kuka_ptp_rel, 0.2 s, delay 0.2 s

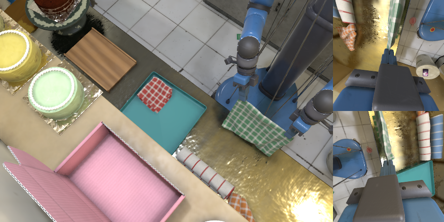R joints -23 -12 133 12 -94 -66, 386 -31 1014, 32 37 -87, 94 0 34, 2. L joints -6 -14 137 -2 -105 -85, 387 191 1010, 32 0 -95, -95 0 -32, 2. Torso joints 776. Base. Camera 864 76 2078, -20 -26 -94, -68 73 -5

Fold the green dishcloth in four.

R: PTP_REL {A1 -1.89, A2 -3.12, A3 0.48, A4 -0.36, A5 1.72, A6 1.78}
R: GRIP(1.5)
L: PTP_REL {A1 -1.01, A2 -3.04, A3 0.29, A4 -0.62, A5 0.77, A6 0.84}
L: GRIP(2.2)
